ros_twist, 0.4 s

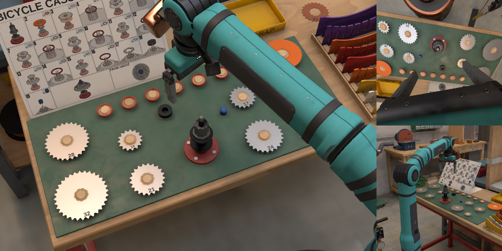R 515 256 253, 0 0 -100, -49 87 0, 110. Camera -157 408 1143, 53 -11 -84, -24 -97 -2

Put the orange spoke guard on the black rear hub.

twist: {linear: {x: 0.126, y: -0.185, z: -0.080}, angular: {x: 0.00, y: 0.01, z: 0.32}}
gripper: {position: 0.110}
